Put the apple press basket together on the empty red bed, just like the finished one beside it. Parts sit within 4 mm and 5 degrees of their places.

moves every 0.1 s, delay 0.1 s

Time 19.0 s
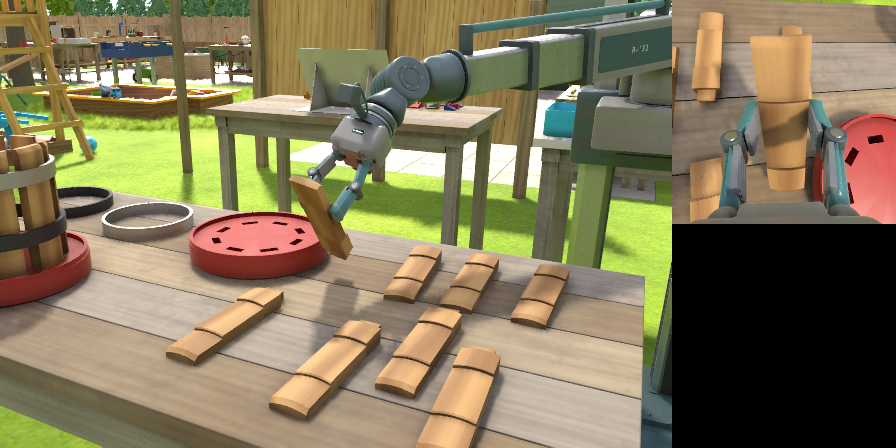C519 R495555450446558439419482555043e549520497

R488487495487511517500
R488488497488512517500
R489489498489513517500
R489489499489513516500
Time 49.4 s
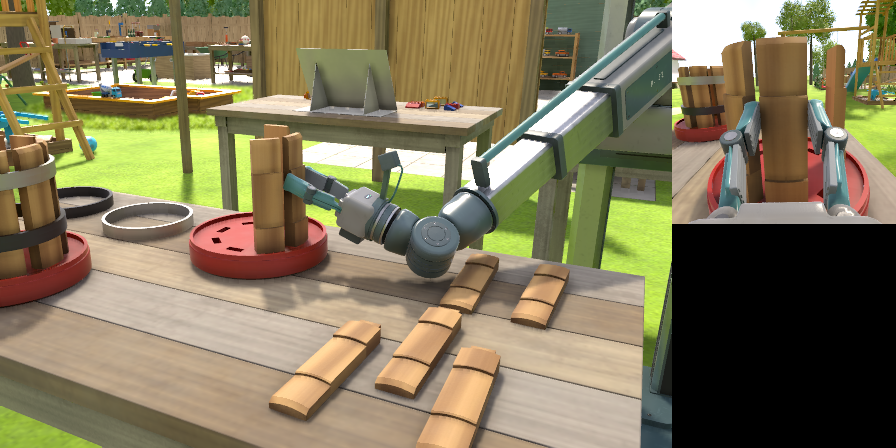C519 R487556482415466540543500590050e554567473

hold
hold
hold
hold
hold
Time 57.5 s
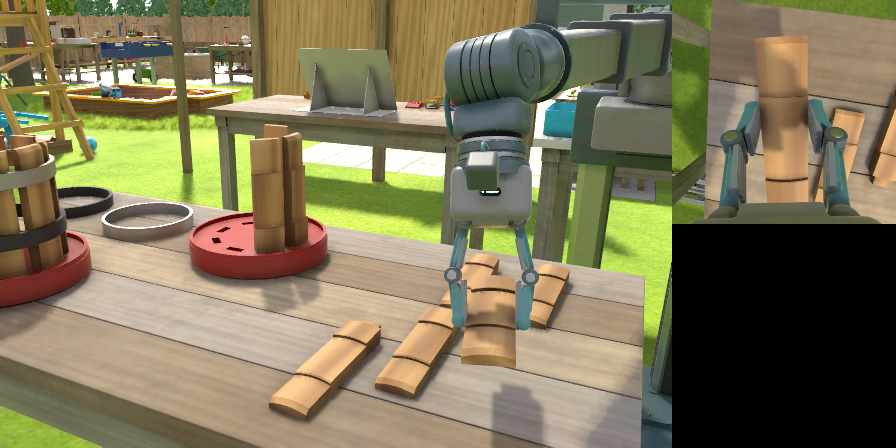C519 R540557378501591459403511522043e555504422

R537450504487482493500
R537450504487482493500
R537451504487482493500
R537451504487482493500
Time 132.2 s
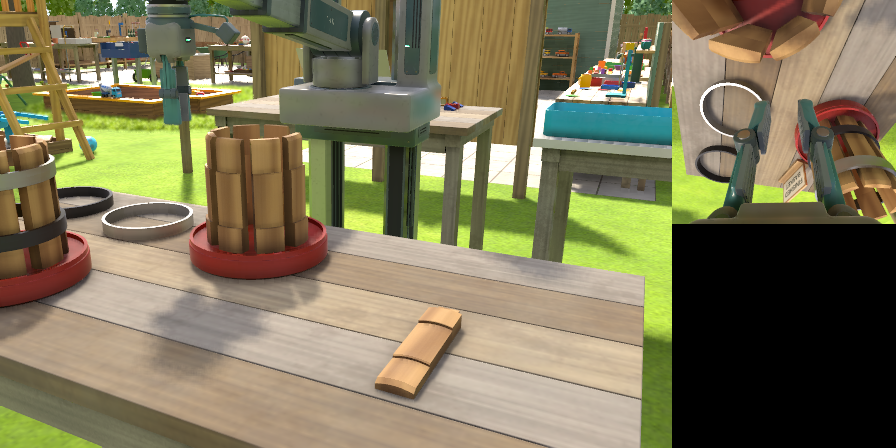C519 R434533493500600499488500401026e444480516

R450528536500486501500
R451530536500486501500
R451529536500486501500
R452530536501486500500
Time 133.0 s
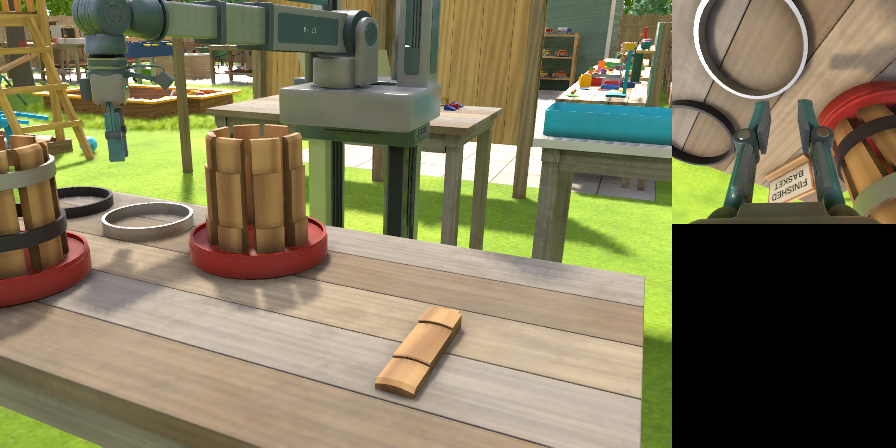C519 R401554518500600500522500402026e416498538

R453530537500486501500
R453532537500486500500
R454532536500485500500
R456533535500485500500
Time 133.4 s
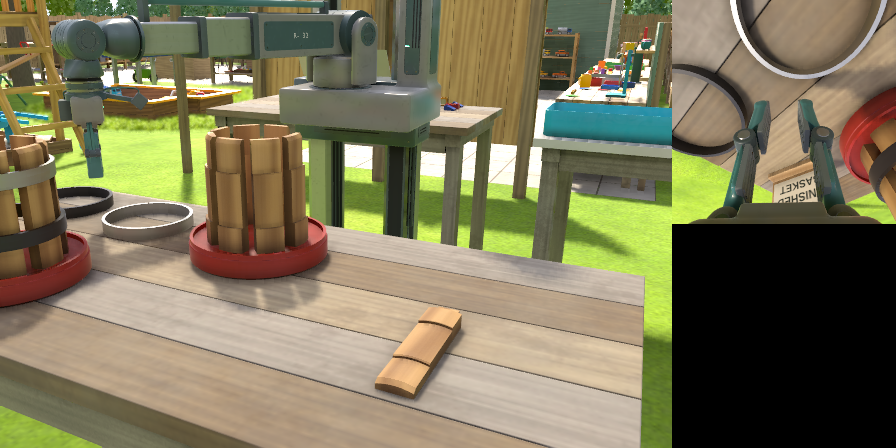C519 R385565531501600500538499408026e402507549

R460533532500485501500
R469532525501486501500
R479528517501488501500
R489518509501492500500
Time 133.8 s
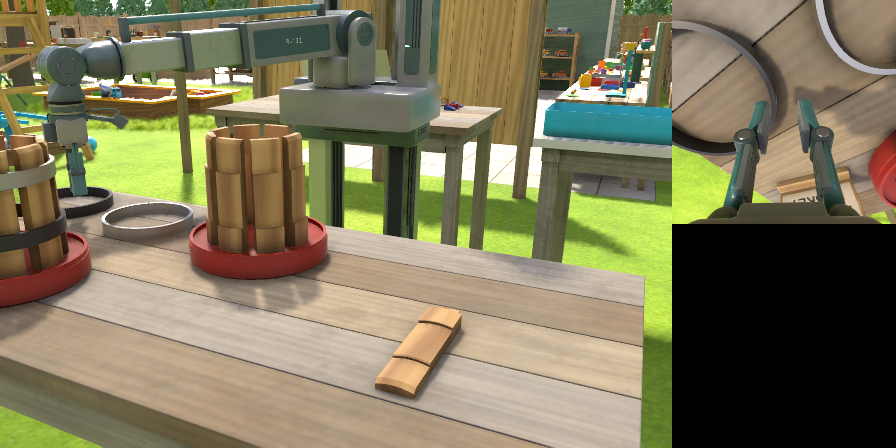C519 R373576541500600500553500415026e392517556

R496509503500496500500
hold
hold
R500500500
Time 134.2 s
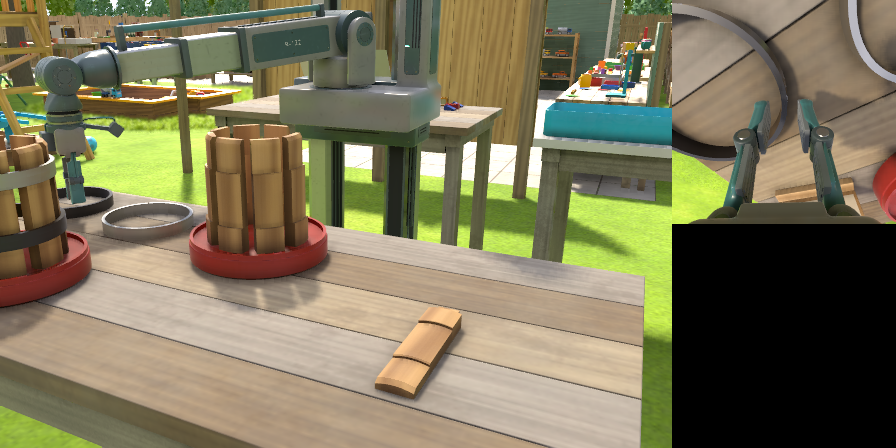C519 R372578541500600500556500417026e391519557

R500501500
R500510500
R500519500
R500524500
R500521500
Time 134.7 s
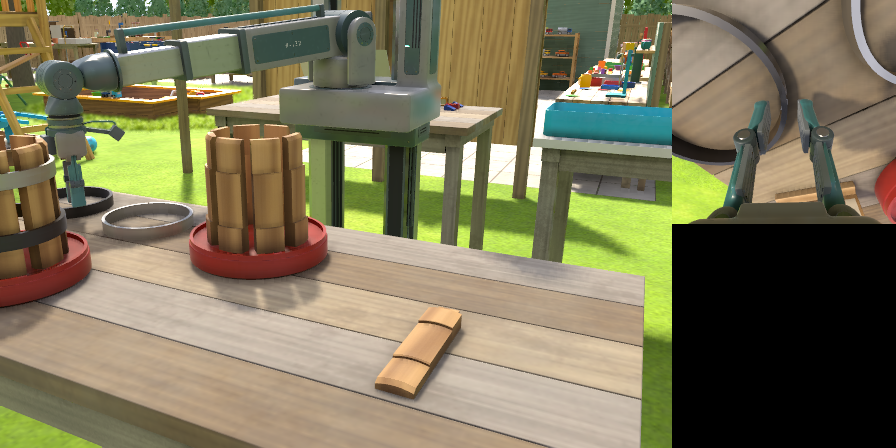C519 R372582541500600500556500417026e391523557

R500513500
R500506500
hold
hold
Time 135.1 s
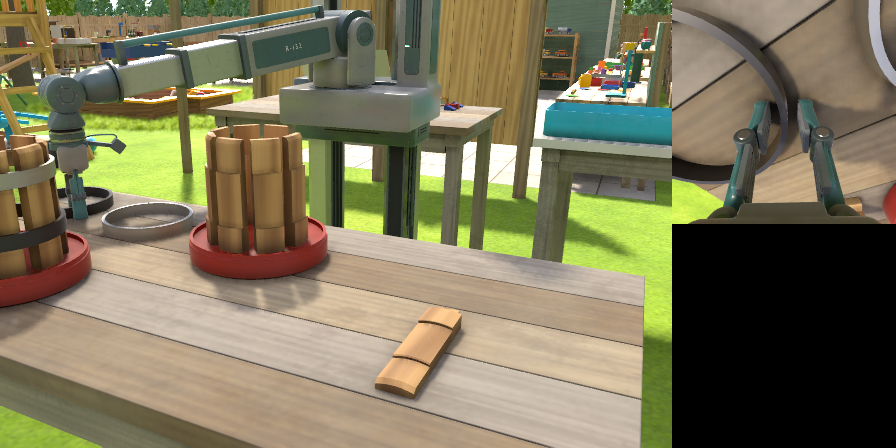C519 R372587541500600500556500417026e391526557

R500500500500500500474
hold
hold
hold
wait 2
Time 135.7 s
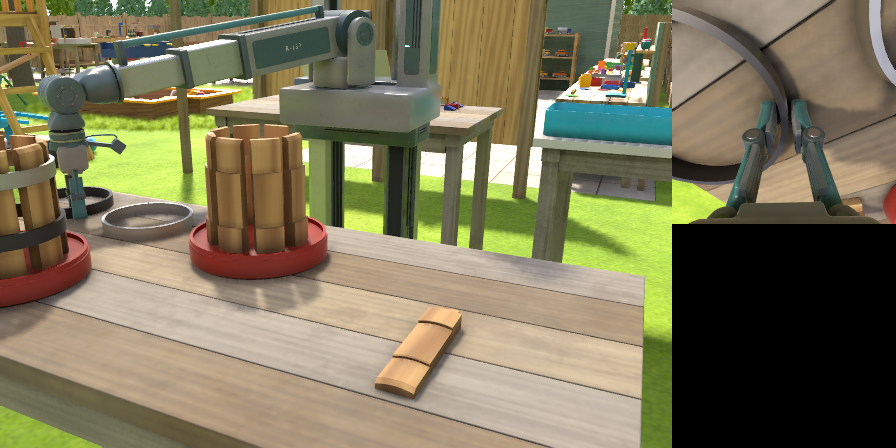C519 R372587541500600500556500417006e391526557

hold
hold
R500499500
R500494500
R500488500
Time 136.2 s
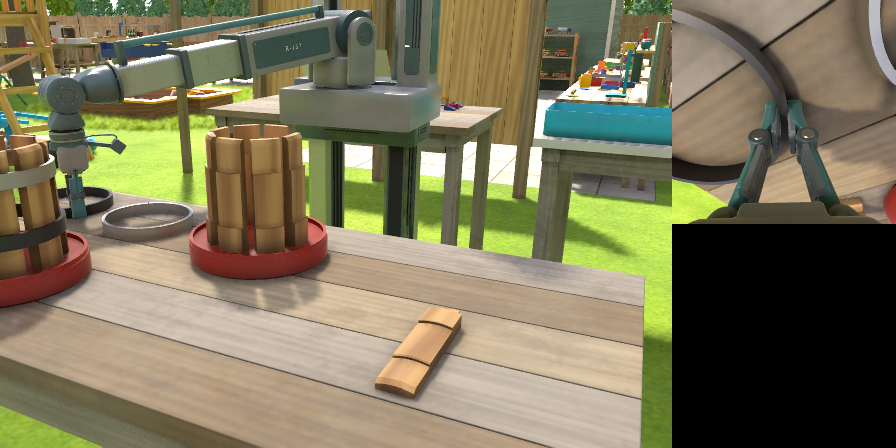C519 R372587541500600500556500417006e391526557

R500481500
R500477500
R500473501
R500474500
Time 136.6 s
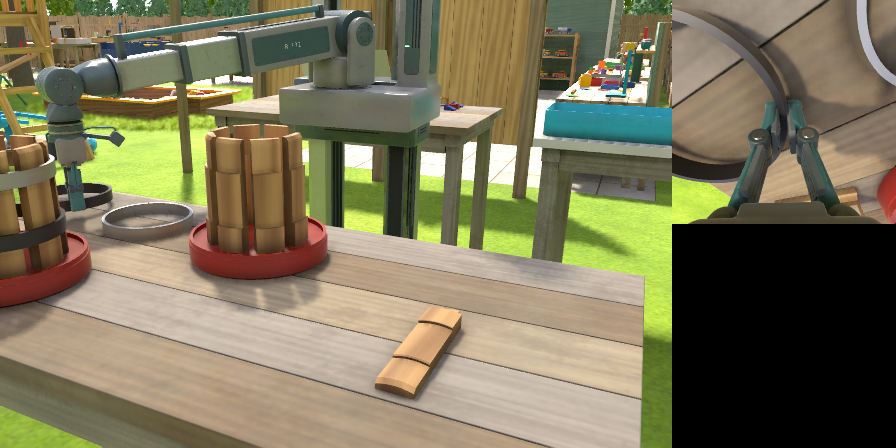C519 R372581541501600499556498417006e391520558

R500481500
hold
hold
hold
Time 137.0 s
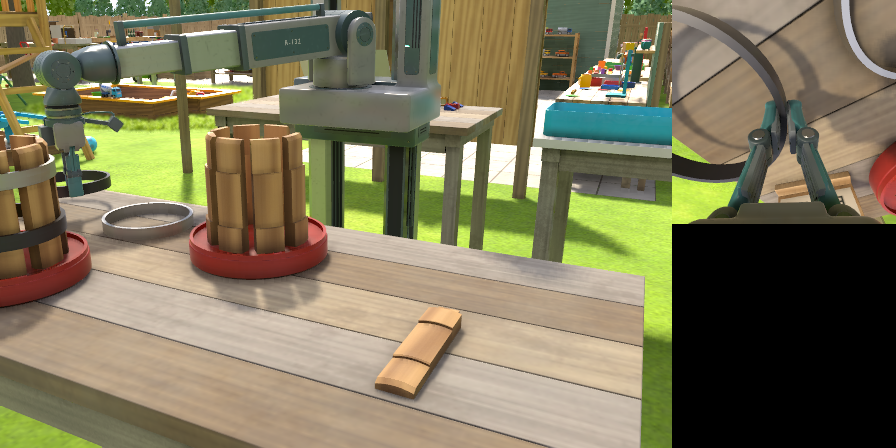C519 R372575541501600499556499417006e391516558

R506486498502495502500
R514473495502490502500
R529463490502485503500
R541461486502482502500
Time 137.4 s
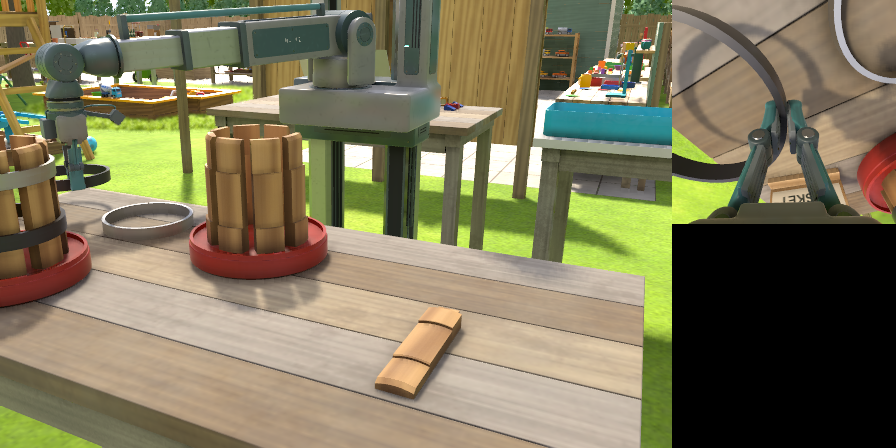C519 R376569540500600500564500423006e395511556

R550463482501481502500
R553465480501481501500
R555467480501482501500
R555468480501483501500
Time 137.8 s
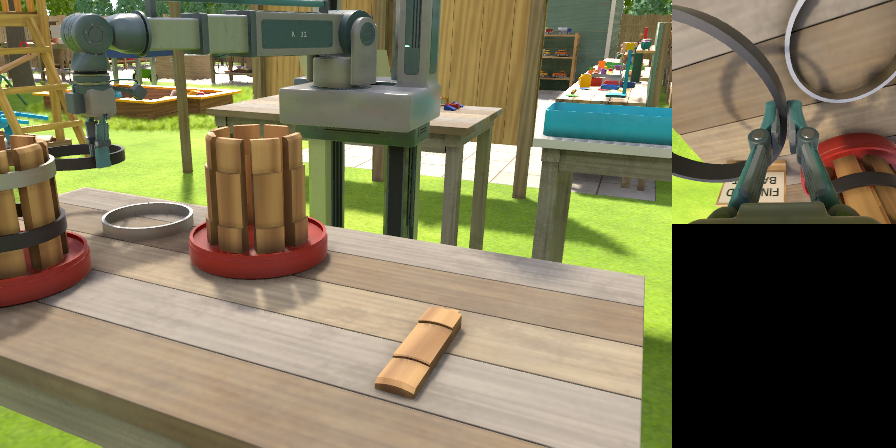C519 R393557533498600500580501439006e411500551

R556468480501483501500
R556468480501482501500
R556468480501482501500
R555468480500482501500
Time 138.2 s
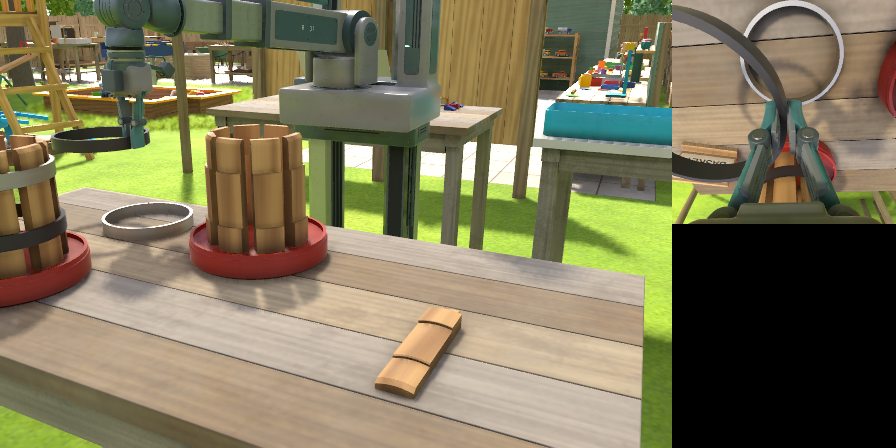C519 R413546526498600500591502458006e429492546

R556469480500483501500
R556470480500483501500
R557472479501482501500
R558473479501482501500
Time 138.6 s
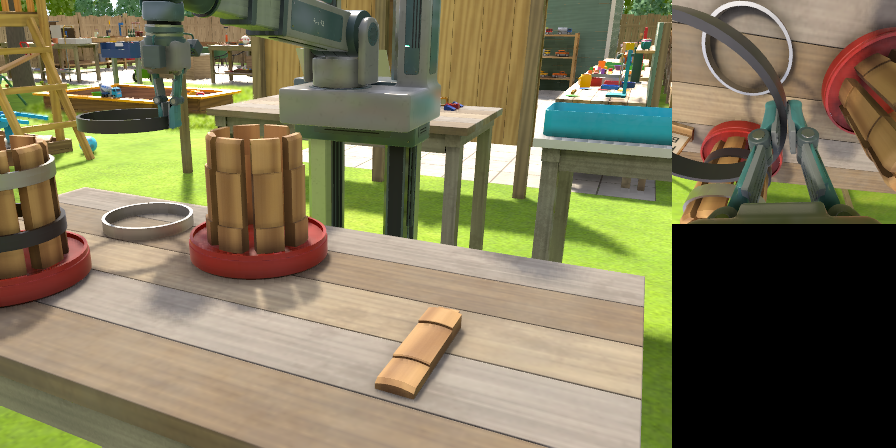C519 R432536519498600500597502478006e445483541

R559475478501482501500
R559477478500482501500
R560481478500482501500
R560484477500482501500
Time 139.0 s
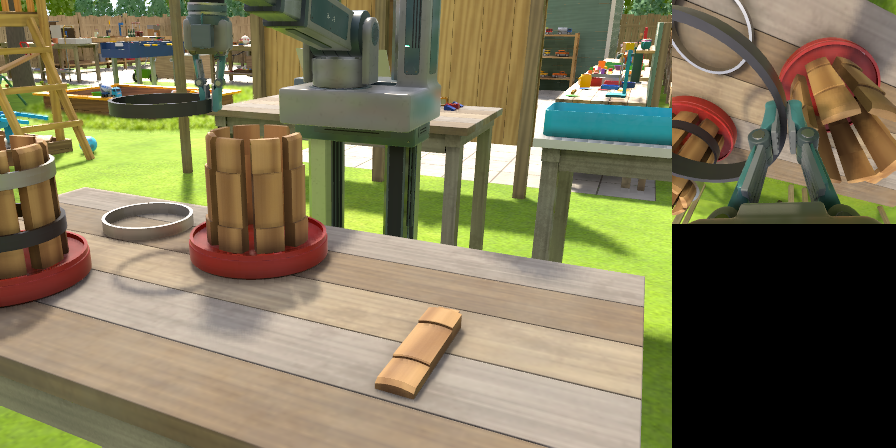C519 R453528511497600500600503499006e462477534

R562489477501481501500
R561492476501481501500
R559497478501481501500
R554501480500483501500
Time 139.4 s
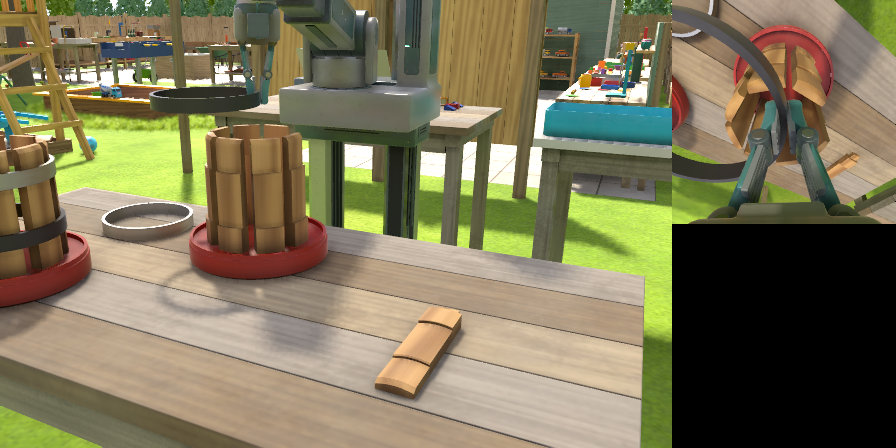C519 R474526503497600501598503522006e480475527

R546506483500488501500
R536510486500493501500
R523515491
R512517496
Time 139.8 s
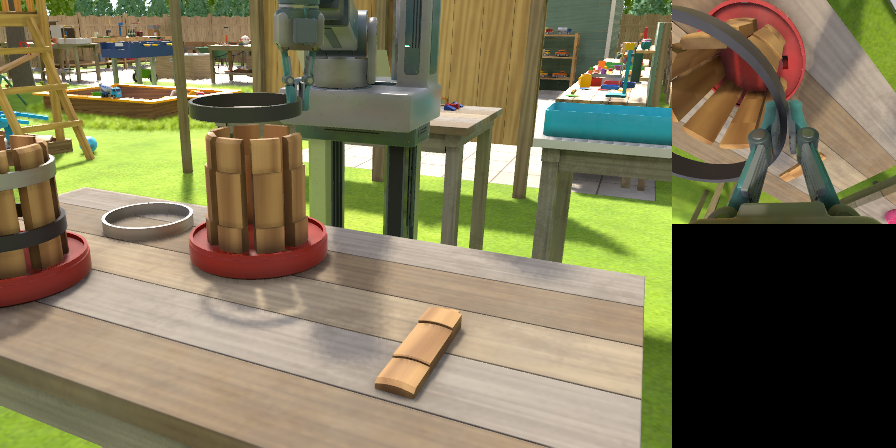C519 R487529498497600501594502533006e491477522

R504512499
hold
hold
R500499500499500502500
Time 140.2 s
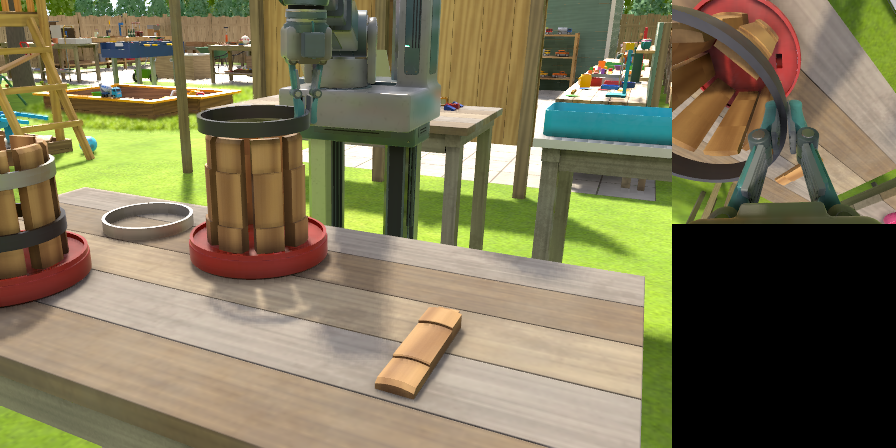C519 R489533498498600501594502533006e492480522

hold
R500499500498500502500
hold
hold
R500504501499500502500
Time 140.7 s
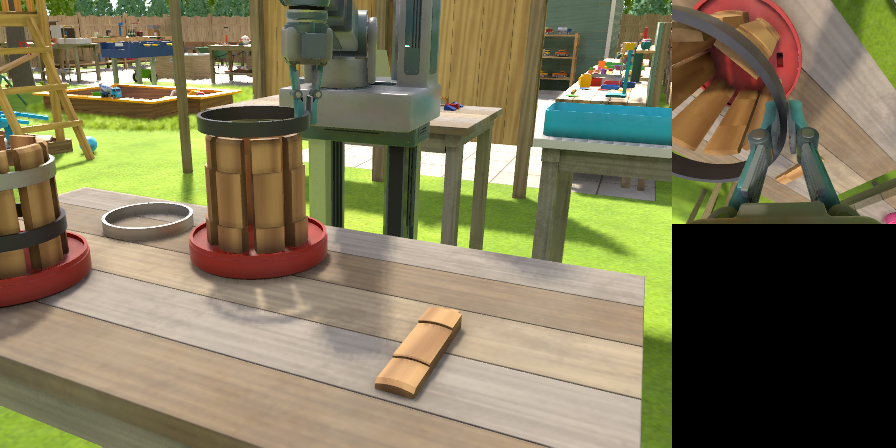C519 R489533498497600500594503533006e493481522

R500512501498500502500
R500521501
R500526500
R500527500
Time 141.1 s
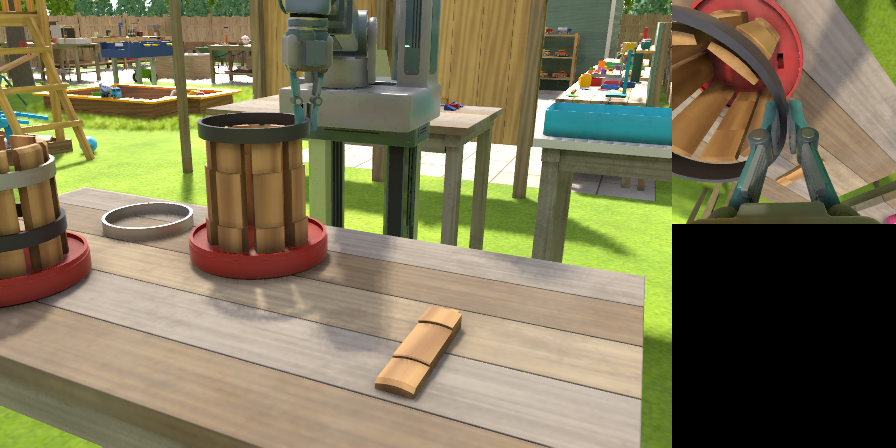C519 R489538498497600498594504533006e493486523

R500526500
R500522500
R500521500
R500524500
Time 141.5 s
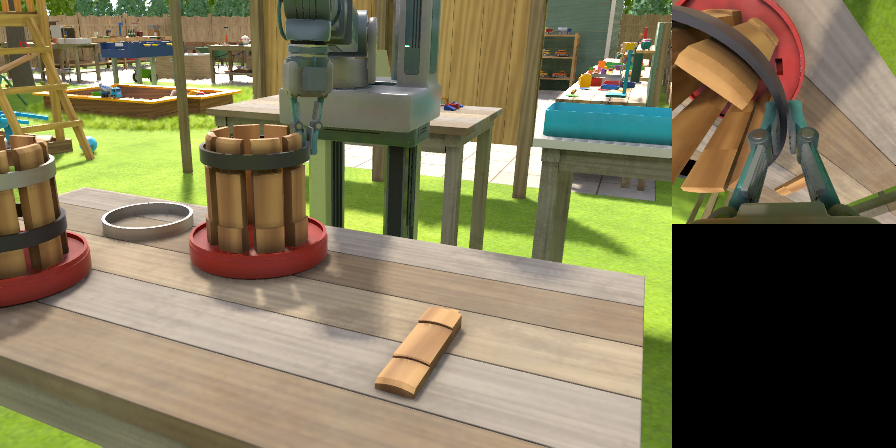C519 R489547498497600498594504533006e493493523

R500529501
R500533501
R500534501
R500530500
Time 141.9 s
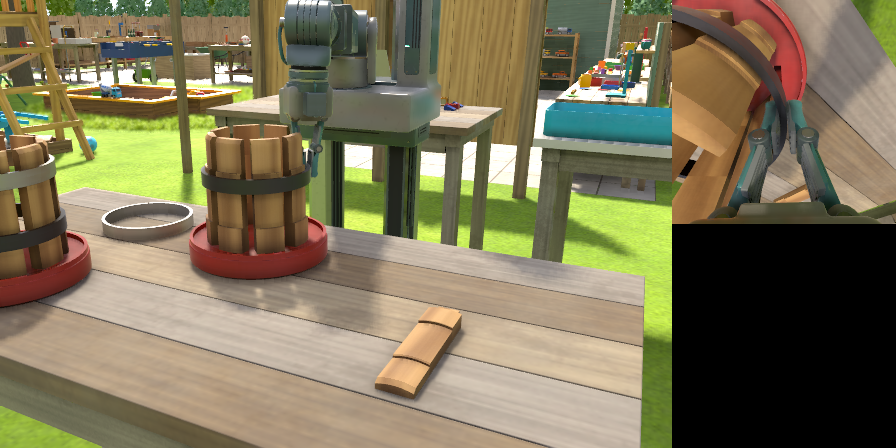C519 R489558498497600498594504533006e493503524

R500524500
R500519500
R500514501
R500508501
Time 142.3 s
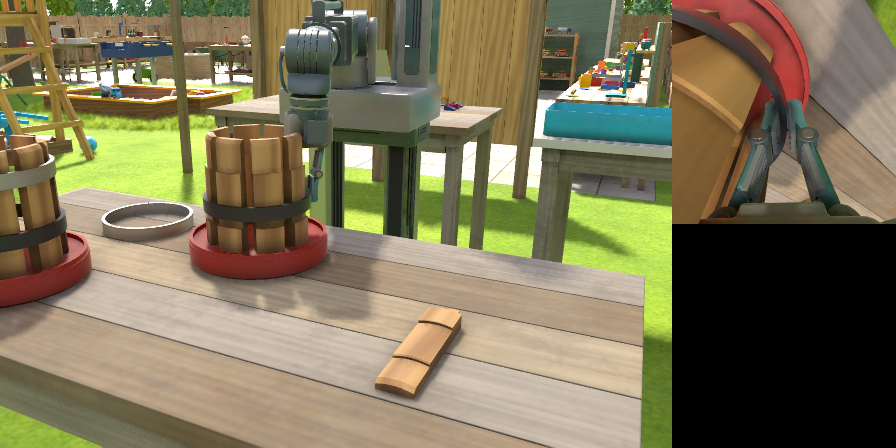C519 R489567498497600498594504533006e493510524

hold
hold
R500501500500500500513
hold
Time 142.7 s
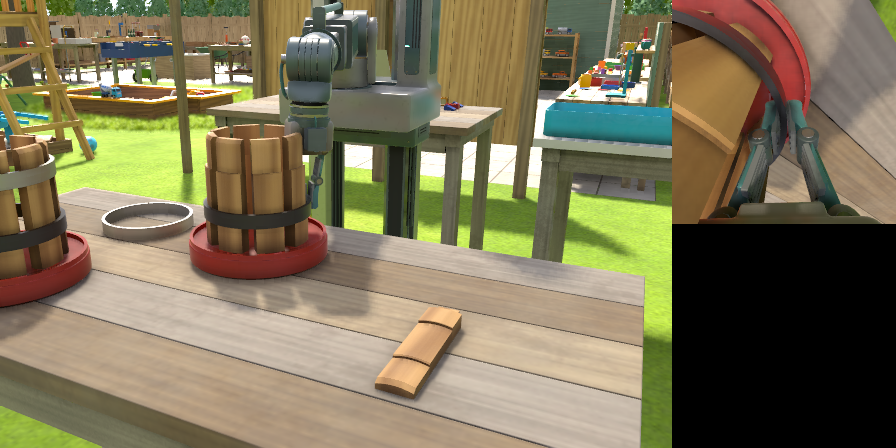C519 R489569498497600498594504533006e493511524

hold
hold
hold
hold
